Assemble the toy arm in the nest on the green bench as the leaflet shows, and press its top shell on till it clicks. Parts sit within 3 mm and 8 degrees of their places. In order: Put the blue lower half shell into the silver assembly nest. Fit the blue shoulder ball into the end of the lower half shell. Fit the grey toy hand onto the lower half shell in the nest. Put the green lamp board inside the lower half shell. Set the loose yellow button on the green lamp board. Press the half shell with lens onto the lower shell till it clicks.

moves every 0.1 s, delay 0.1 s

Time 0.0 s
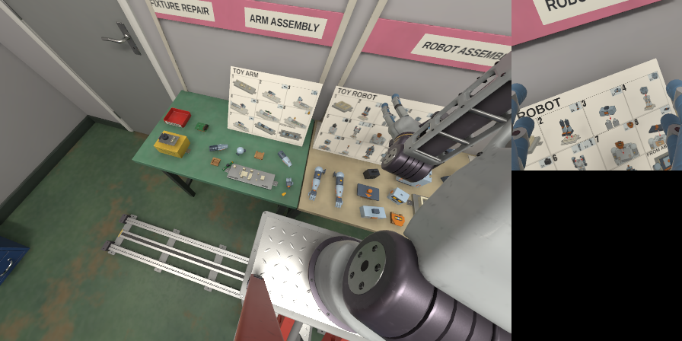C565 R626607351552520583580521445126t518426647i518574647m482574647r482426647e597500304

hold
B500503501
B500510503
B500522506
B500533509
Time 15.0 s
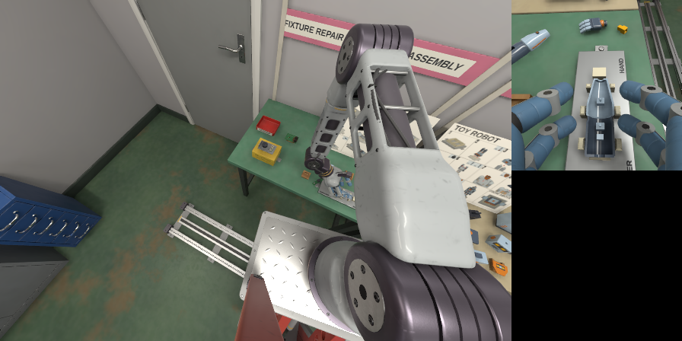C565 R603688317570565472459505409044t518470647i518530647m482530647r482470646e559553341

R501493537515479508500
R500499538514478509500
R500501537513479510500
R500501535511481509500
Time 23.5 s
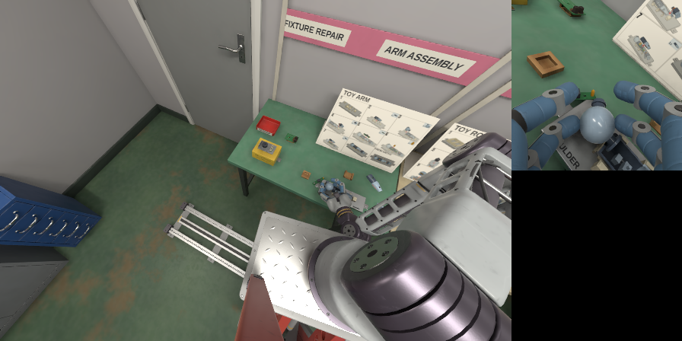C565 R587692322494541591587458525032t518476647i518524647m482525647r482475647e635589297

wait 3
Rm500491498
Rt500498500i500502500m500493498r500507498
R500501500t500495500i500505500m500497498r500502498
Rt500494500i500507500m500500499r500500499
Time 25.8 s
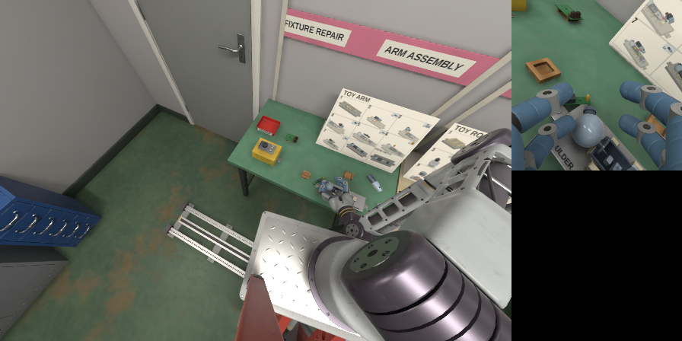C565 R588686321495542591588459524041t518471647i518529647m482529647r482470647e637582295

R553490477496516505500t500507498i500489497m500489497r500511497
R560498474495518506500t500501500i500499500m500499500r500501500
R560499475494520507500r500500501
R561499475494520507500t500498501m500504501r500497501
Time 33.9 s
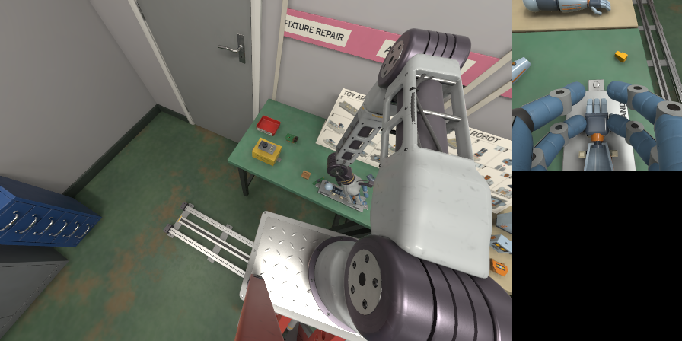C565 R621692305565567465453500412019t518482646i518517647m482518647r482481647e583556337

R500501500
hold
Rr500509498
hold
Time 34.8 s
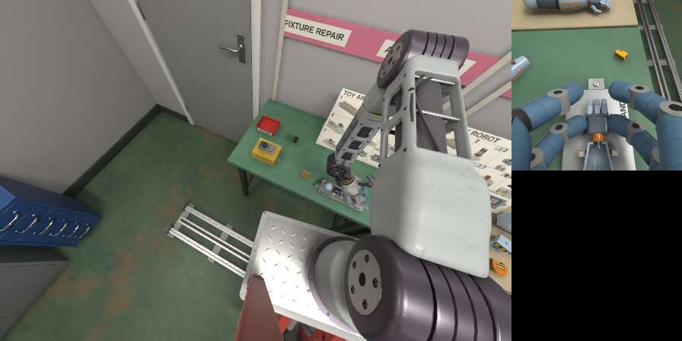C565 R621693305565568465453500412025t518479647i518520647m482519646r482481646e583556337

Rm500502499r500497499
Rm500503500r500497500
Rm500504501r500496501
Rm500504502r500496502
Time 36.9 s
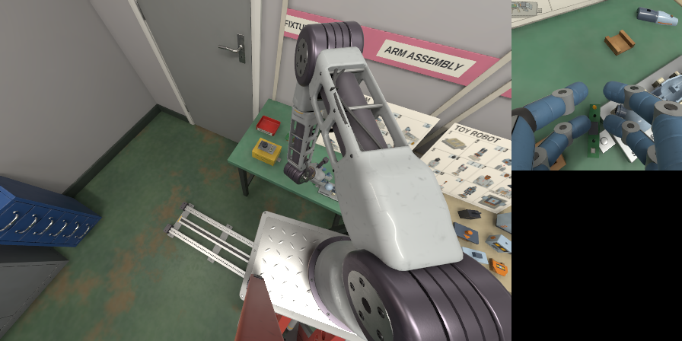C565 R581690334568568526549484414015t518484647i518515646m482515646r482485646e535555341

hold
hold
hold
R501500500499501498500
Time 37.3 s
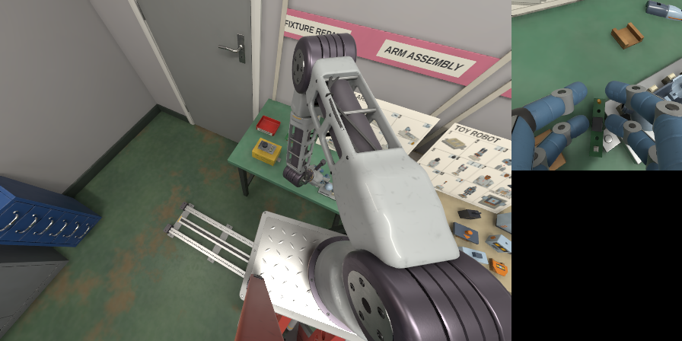C565 R581693335568568528551483416016t518484647i518516646m482516647r482484646e535559341

R501501500499503496500
R501502500499505494500
R500503499499506493500
R500505499499505494500
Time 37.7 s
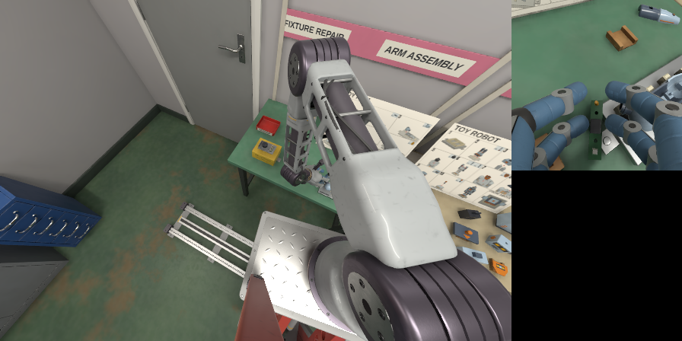C565 R582694334573564524546479414016t518484647i518516646m482516647r482484646e533561341

R499507500499503495500
R500508500
R499508500
R500505500
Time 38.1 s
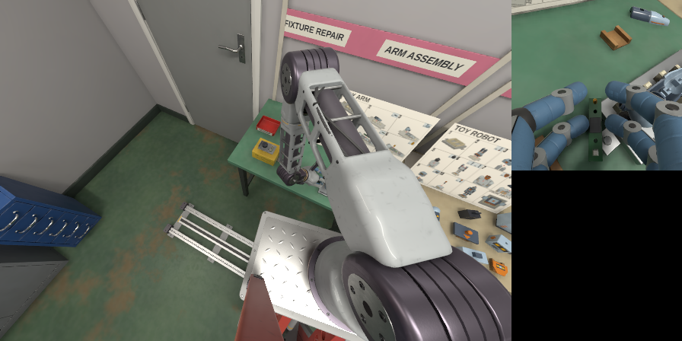C565 R582696334577560520542476412016t518484647i518516646m482516647r482484646e529565341

hold
hold
Rt500504500i500497500m500496500r500503500
Rt500502499i500498499m500497499r500502499
Rt500506498i500492497m500492497r500508497
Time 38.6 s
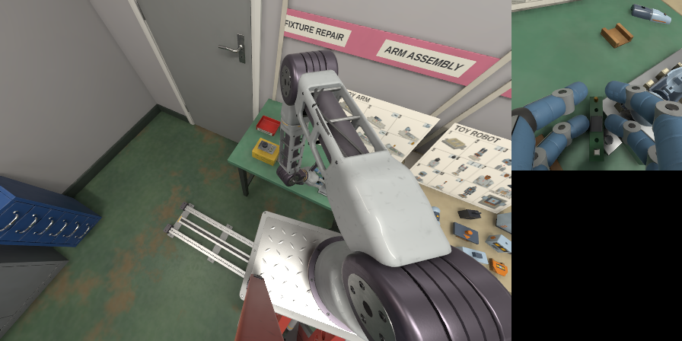C565 R582697334577560520542476412014t518486647i518515646m482515647r482485646e529567341

Rt500502500i500498500m500498500r500502500
Rt500501500i500499500m500498500r500501500
Rt500502499i500497499m500494498r500506498
Rt500503498i500495498m500492497
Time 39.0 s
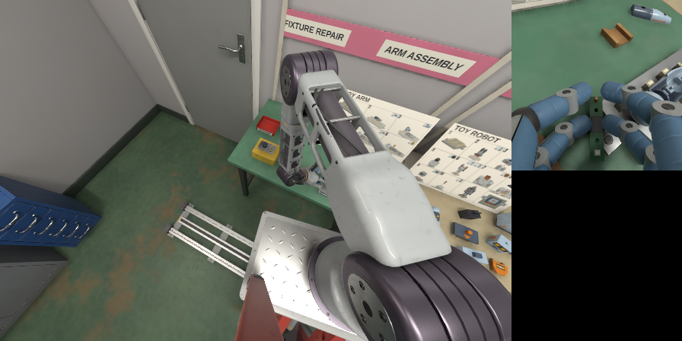C565 R582697334577560520542476412008t518488646i518512646m482512646r482487646e529567341

Rt500504498i500494498m500492497r500508497
Rr500507498
Rt500502500
Ri500499500
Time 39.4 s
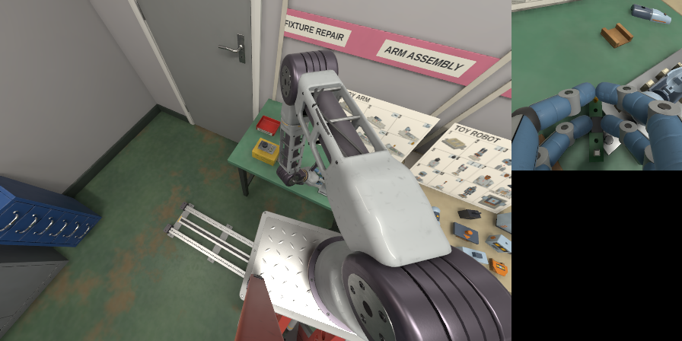C565 R582697334577560520542476412000t518492644i518507644m482511646r482488646e529567341

hold
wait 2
Rt500496502i500505503m500500501r500501501
R500494500500501500500
R500482500500503501500i500504502m500500501
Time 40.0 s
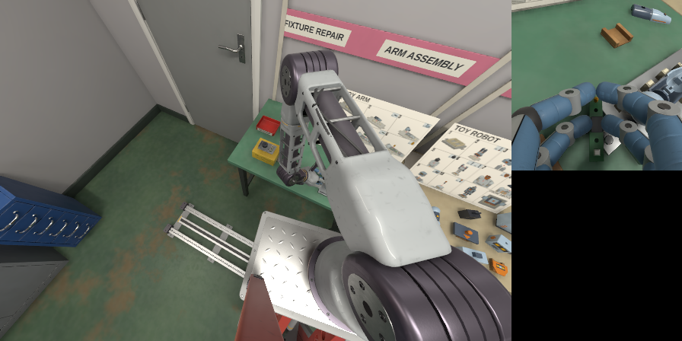C565 R582697334577560520542476412002t518491645i518509645m482512647r482487647e529567341

R504471497501510502500r500502500
R512464493504519505500
R522468486506528507500m500498499r500502499
R532479478507534507500
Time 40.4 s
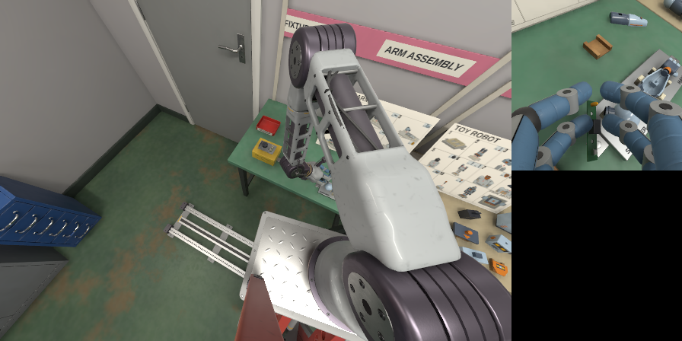C565 R584685332577564508526481405007t518489646i518511647m482512647r482488647e533555340

R536491473508536507500
R538497471509536506500r500499500
R536501472509533504500
R534506474508528503500
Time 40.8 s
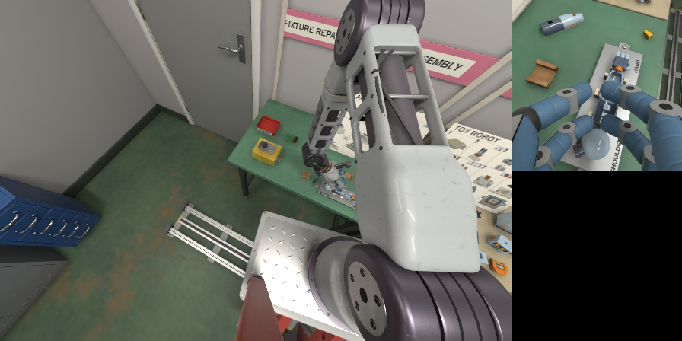C565 R598682320568571480479493402007t518489646i518511647m482511647r482489646e553543340

R526512479507521502500
R515517487504513501500
R506516495502506500500
R501509499
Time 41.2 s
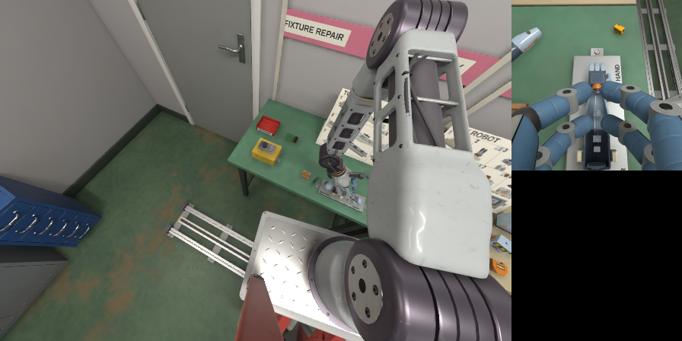C565 R607687313559575469455499411007t518489646i518511647m482511647r482488647e571545338

hold
R499500501500500500500
hold
hold
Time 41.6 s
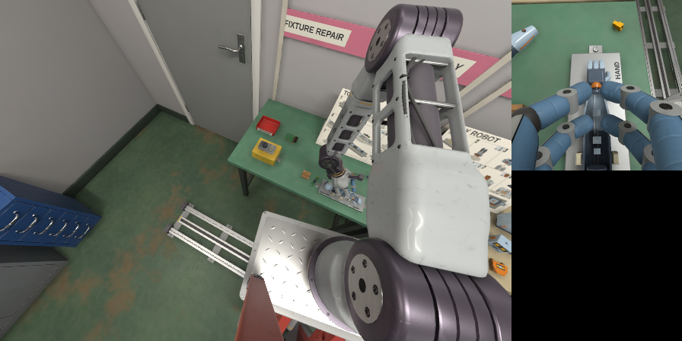C565 R607688312559575469454500411007t518489646i518511647m482511647r482488647e571547338

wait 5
R495493503500498500500t500496500i500504500m500504500r500497500
R490486507500496500500t500495500i500505500m500505500r500496500
R482487513500487499500r500496500
R477493516499479498500
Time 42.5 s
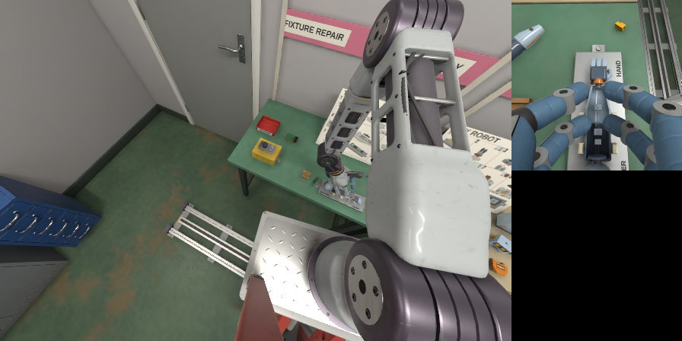C565 R604685314560575472457500410014t518485646i518515647m482514647r482486647e569544338

R472497517499472498500
R473499517500468498500
R474500517500466498500
R476501516500466498500
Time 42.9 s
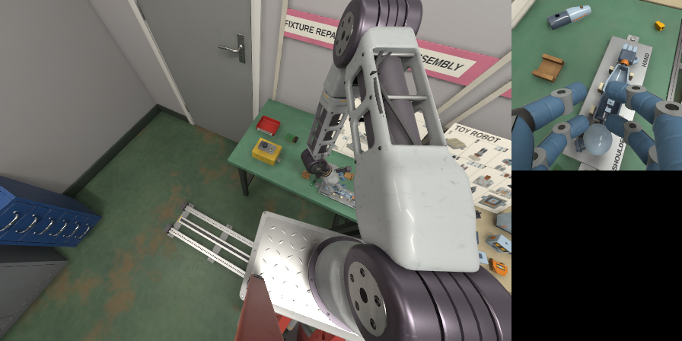C565 R594684322569573497496500400017t518484646i518516647m482516647r482484647e553544340

R477500516501467498500
R477502515501467499500
R477504515501468499500
R479508514501470499500
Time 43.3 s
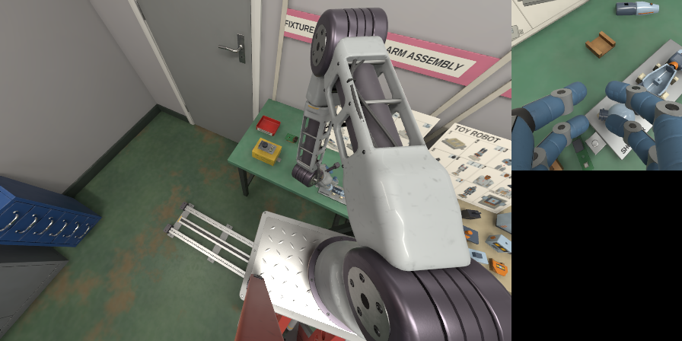C565 R585684330564571529541500409017t518484646i518516647m482516647r482484647e543549341

R483514511501474499500
R489519507501479499500
R495522503501485499500
R498520501501491500500
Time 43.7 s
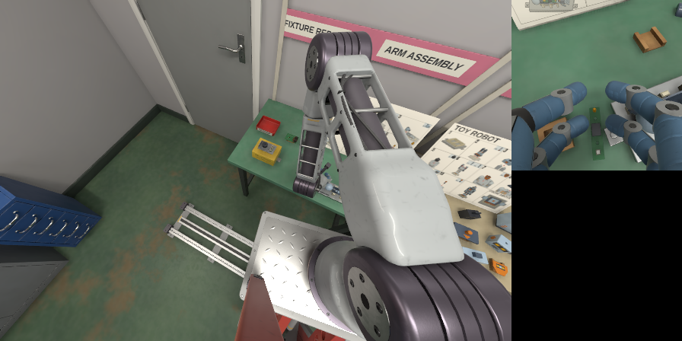C565 R578690334552570549569500428017t518484646i518516647m482516647r482484647e543558342

R500513500500496500500
hold
hold
hold
R501505500
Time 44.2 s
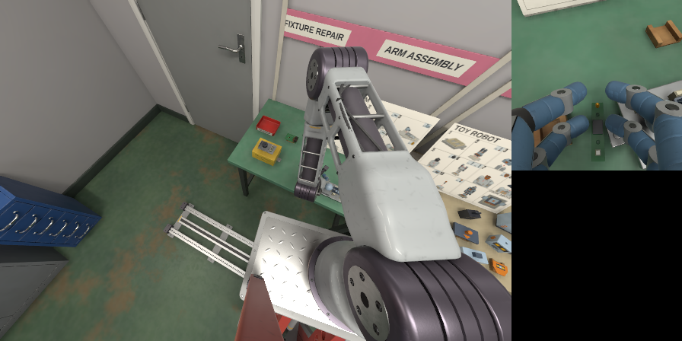C565 R578694334549570552573500432017t518484646i518516647m482516647r482484647e545565343

R502510501500501501500
R502513501
R501510501
R500506500
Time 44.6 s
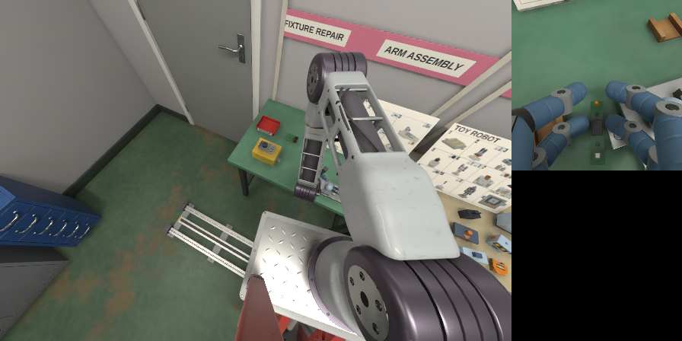C565 R578698335549570552572500431017t518484646i518516647m482516647r482484647e546568343

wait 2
Rt500501500i500498500m500498500r500502500
Rt500505500i500495500m500496500r500504500
Rt500503499i500495498m500495498r500505498
Rt500501500i500499500m500499500r500501500
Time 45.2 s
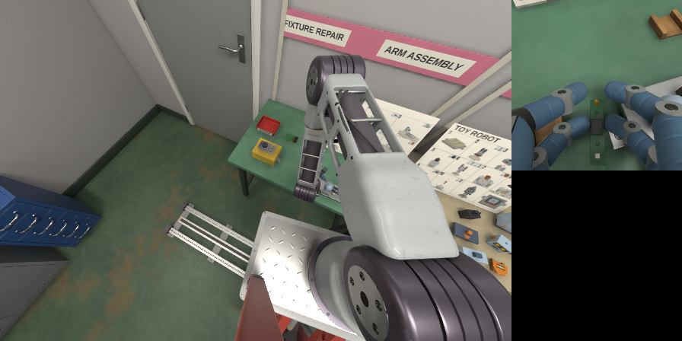C565 R578699335549570552572500431014t518485646i518515647m482515647r482485647e546570343

Rt500501500i500499500
Rt500503499i500496499m500496499r500504499
Rt500506498i500492497m500491497r500509497
hold
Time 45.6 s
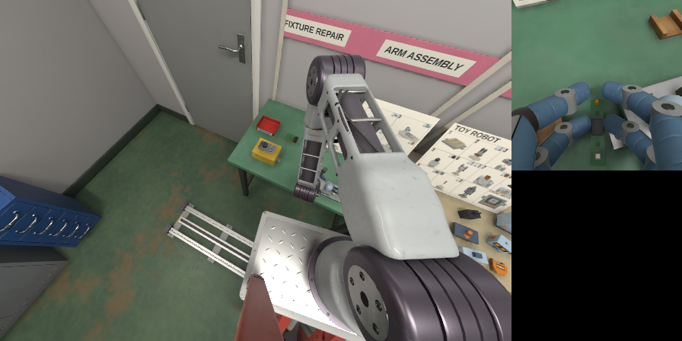C565 R578699335549570552572500431008t518488646i518512646m482513646r482487646e546570343

hold
hold
R500489500500501500500
R501478500500504500500
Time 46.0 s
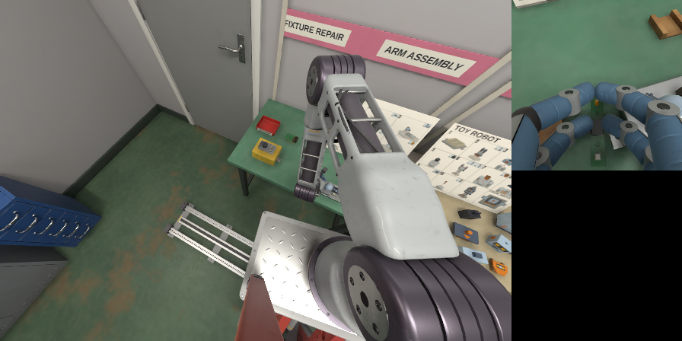C565 R578699335549570552572500431000t518492645i518506644m482512646r482488646e546570343

R504469498500512500500
R508468495500521500500
R515473489500529500500
R521482485499532499500
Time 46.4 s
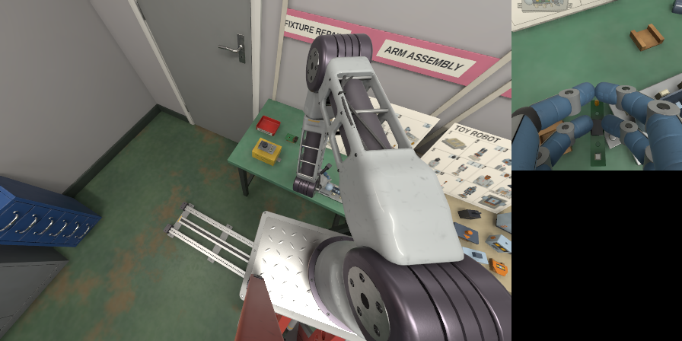C565 R580689333556570544561501421000t518492645i518506644m482512646r482488646e543557342

R525491483499534499500
R526496483499534499500
R527499482500534500500
R527500482500533500500
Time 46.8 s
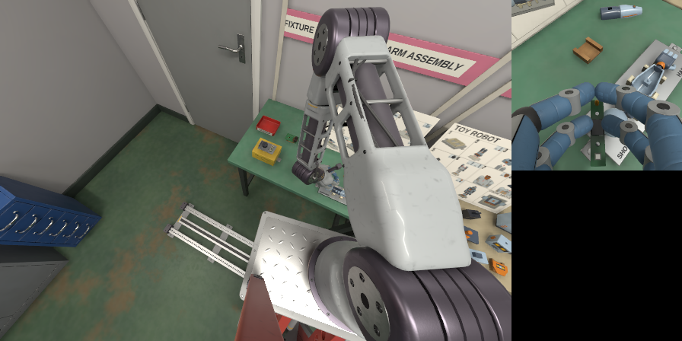C565 R590683326570570514520500402000t518492645i518506644m482512646r482488646e545548341

R526501482500532500500
R526501482499530500500
R526503483499526500500
R524505484499522500500
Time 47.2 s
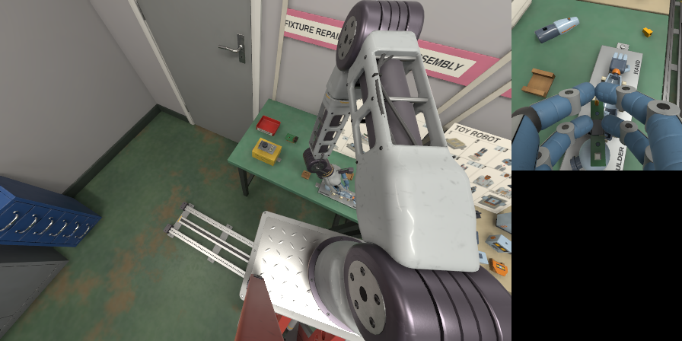C565 R600684318570570483476500403000t518492645i518506644m482512646r482488646e558546340

R517510488499515500500
R510514493500509500500
R504511497500504499500
hold
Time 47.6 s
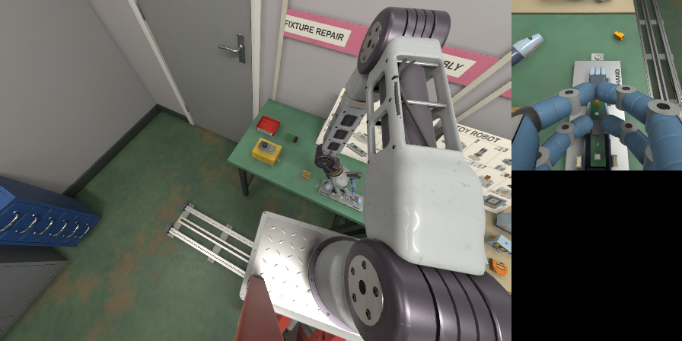C565 R607687313563570467455499411000t518492645i518506644m482512646r482488646e569549339

hold
hold
R500500501
R499502501500499499500
R498503501499499498500
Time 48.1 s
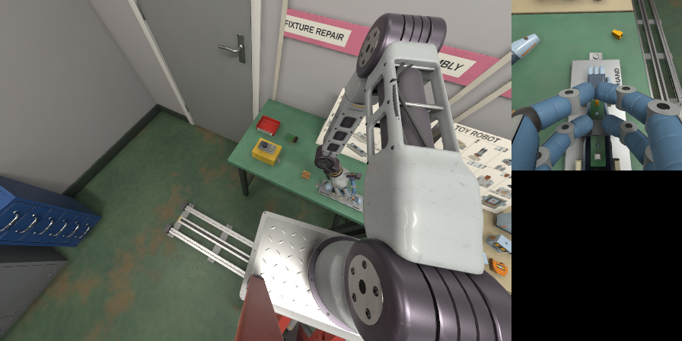C565 R608688312564569466454499411000t518492645i518506644m482512646r482488646e569551340

R498505501499499497500
R499505501
R500505500500500499500
R501504500
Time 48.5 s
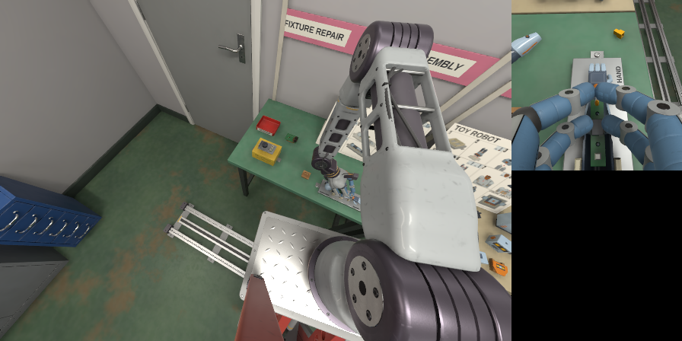C565 R607690313566567466455500411000t518492645i518506644m482512646r482488646e567554340

R500503500
R500503500
hold
hold
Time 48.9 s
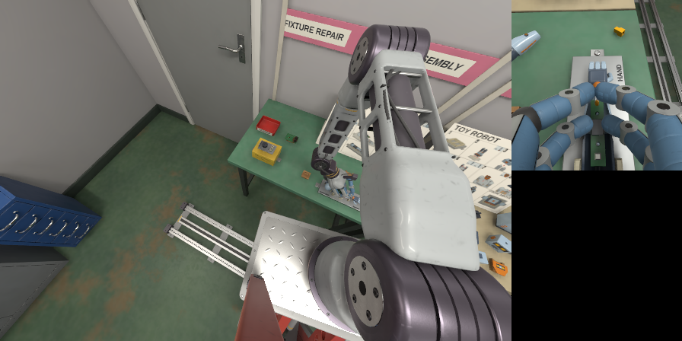C565 R607692313566567466455500411000t518492645i518506644m482512646r482488646e567555341

hold
hold
Rt500498500i500502500m500496498r500504498
Rt500494502i500507502m500501500r500499500
Rt500491502i500511503m500505501r500495501
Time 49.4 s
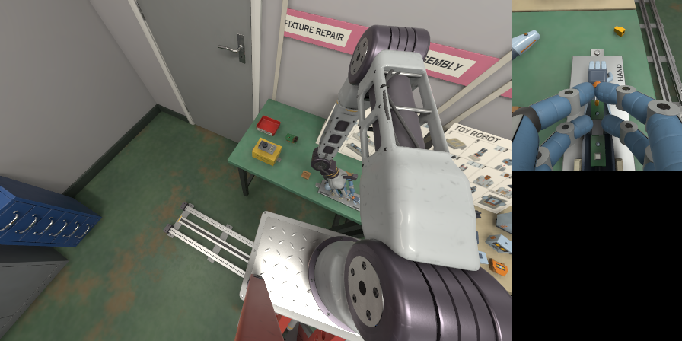C565 R607692313566567466455500411000t518491645i518507644m482512646r482488646e567555341

Rm500506501r500494501
hold
hold
R500500500m500502500r500498500
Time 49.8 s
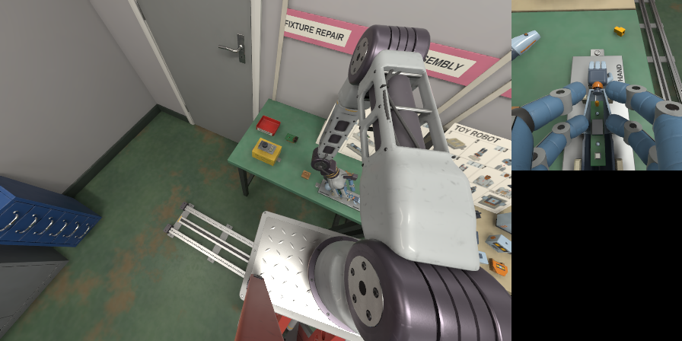C565 R607692313566567466455500411018t518483647i518517647m482517647r482483647e567555341

Ri500501500
R500499500
R500498500
R500498500
Rm500499500r500501500
hold
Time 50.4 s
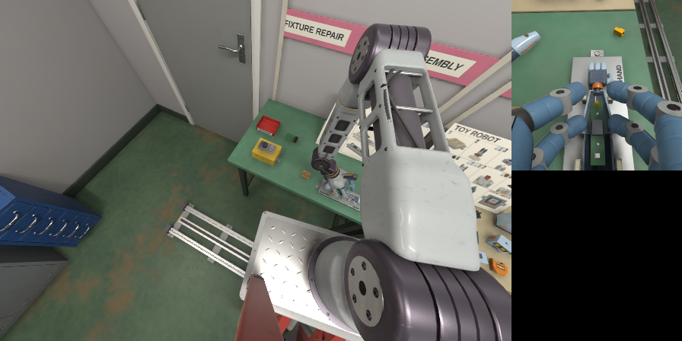C565 R607691313566567466455500411019t518483647i518517647m482518647r482482647e567555340

hold
R504492497
R510485492501498502500
R521486484503492506500
R529493477505486511500t500498500i500502500m500502500r500498500
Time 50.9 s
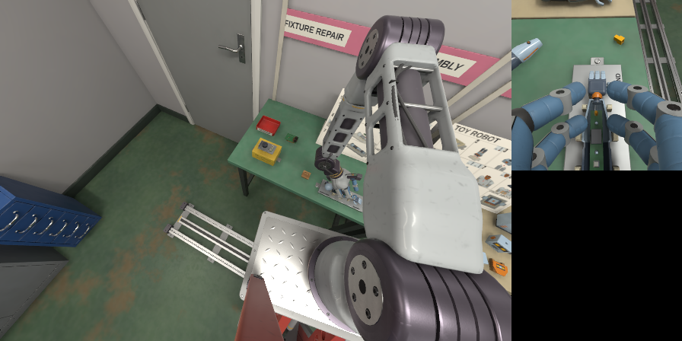C565 R610687311566568468456500410019t518482647i518518647m482517647r482483647e569551340

R532498474505483516500
R531500476505481518500
R530501478504479520500
R531501478503478521500
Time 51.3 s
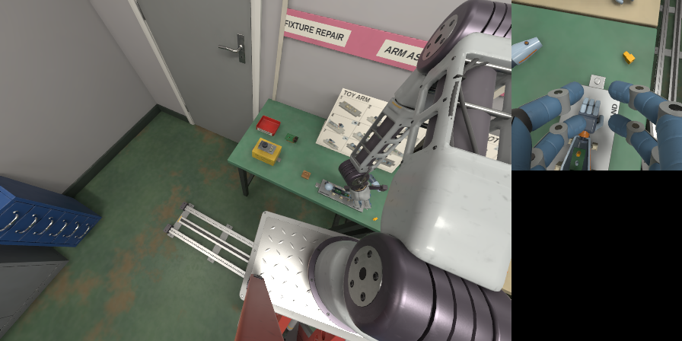C565 R622687302554583488479499402023t518481647i518519647m482519647r482481647e594543330

R531501478502477523500
R532502479500477523500
R532503480499477522500
R531505480497478520500
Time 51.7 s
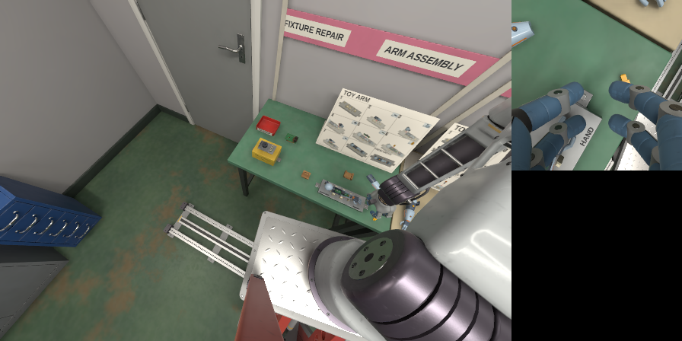C565 R633688293527596502510499401023t518481647i518519647m482519647r482481647e624535305

R528509481496481517500
R523515484496485515500
R515519490497490510500
R507520496498494506500
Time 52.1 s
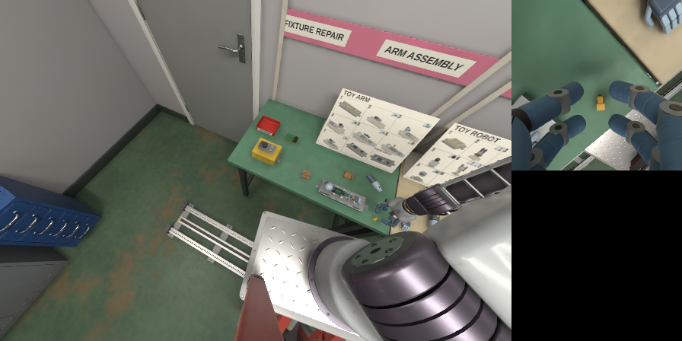C565 R643693286504600501534500406023t518481647i518519647m482519647r482481647e638534286

R501514501499497502500
hold
R500501500500500500500
R500500500
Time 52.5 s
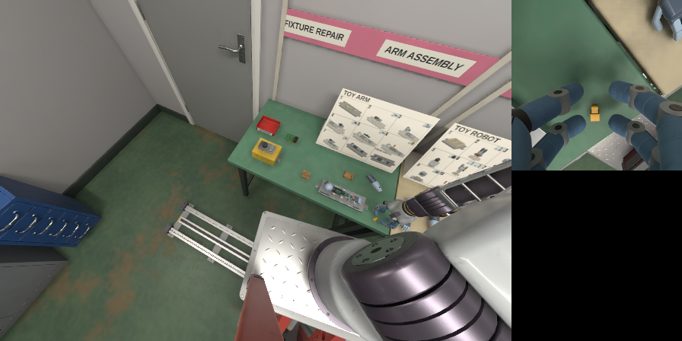C565 R644697286501600500538499408023t518481647i518519647m482519647r482481647e641540284

hold
R499501501
R499503501
R499505501
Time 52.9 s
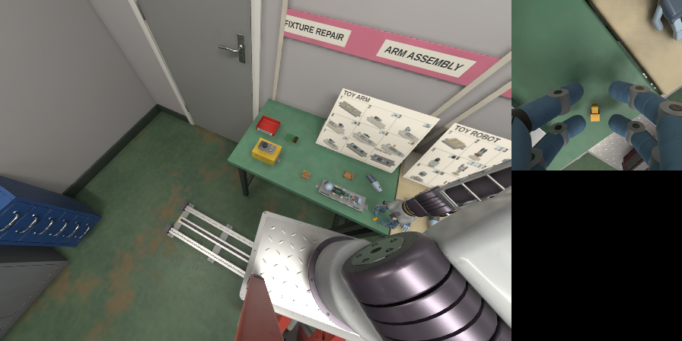C565 R643698286500600500538500408023t518481647i518519647m482519647r482481647e641540284

R499505501
R499505500500499501500
R499505500
R500506500
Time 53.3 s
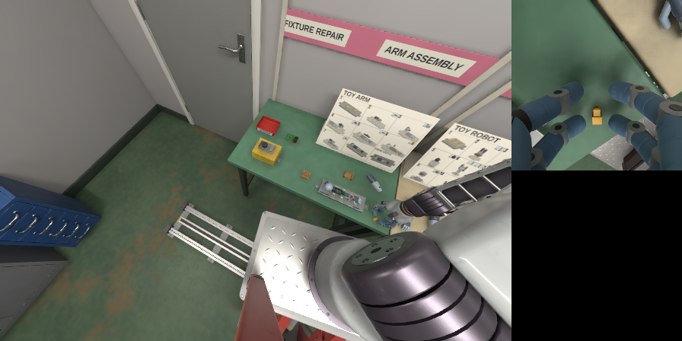C565 R643700286500600500539500408023t518481647i518519647m482519647r482481647e641542285

R499506500
R500506500
R500506500
R501506501
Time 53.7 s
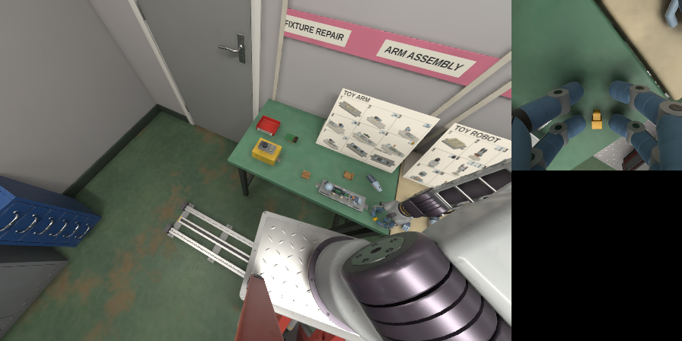C565 R643702286499600500539500408023t518481647i518519647m482519647r482481647e641544285

R500506500
R500500500
hold
hold
hold
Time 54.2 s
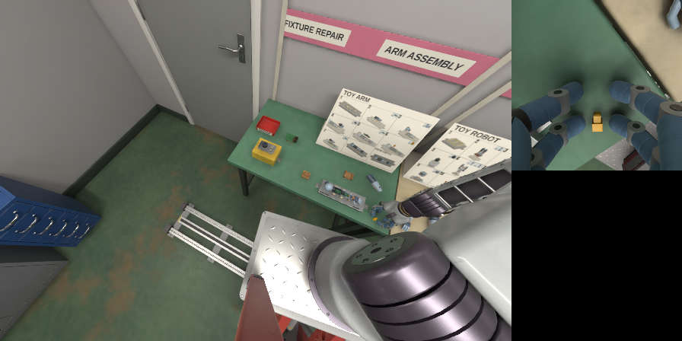C565 R643702286499600500539500408023t518480646i518520647m482520647r482480647e641545285

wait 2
R500500500500501500500
R499501499501502499500t500502500i500498500m500498500r500502500
Rt500505500i500495500m500495500r500505500
R500501500500501500500
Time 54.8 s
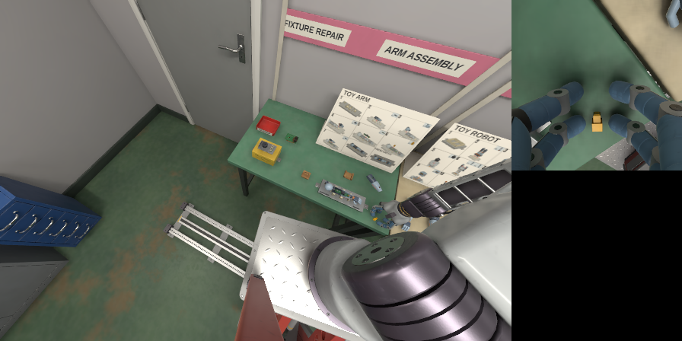C565 R643702286500600500538500407023t518481647i518519647m482519646r482481647e642545285

Rt500505500i500495500m500495500r500505500
Rt500502500i500498500m500498500r500502500
Rt500503499i500495498m500495498r500505498
Rt500503499i500495498m500495498r500505498
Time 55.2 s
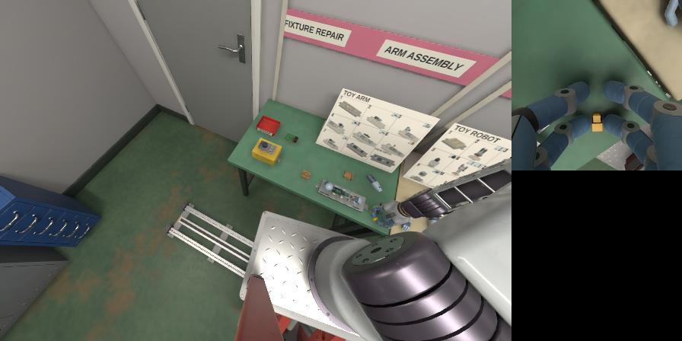C565 R643702286500600500537500407012t518487646i518514646m482514646r482486646e642545285

Rt500503499
hold
hold
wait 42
R499488499501501499500
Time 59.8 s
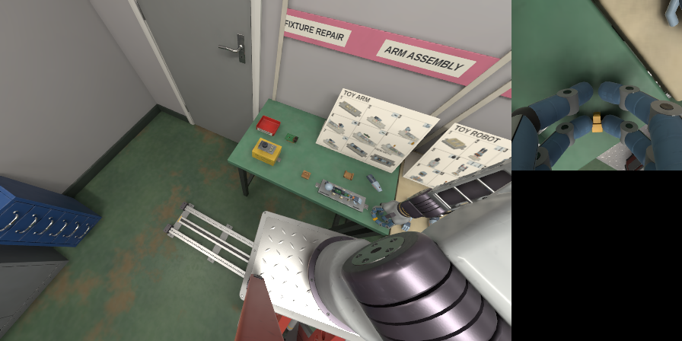C565 R643703286500600500537500407004t518489645i518509645m482512645r482488645e642545285

R498476500502502496500
R494464502504506489500
R487463507505511482500
R477469512506514477500
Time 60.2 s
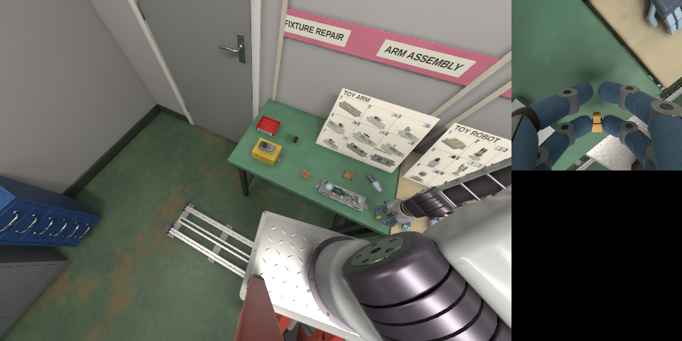C565 R642693287510599504531500405004t518489645i518509645m482512645r482488645e639537285

R471480517506516474500
R467490520505516473500
R467496520503516472500
R468499520501516472500
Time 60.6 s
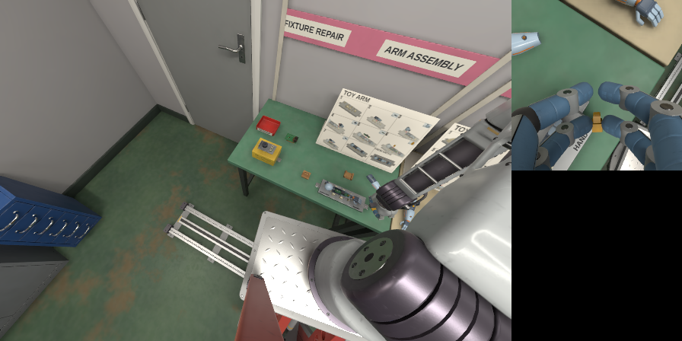C565 R631685294545589505510500401004t518490645i518509645m482512645r482488645e625536305

R469500520500515473500
R469500521499515473500
R469501522497516473500
R468501523496516473500
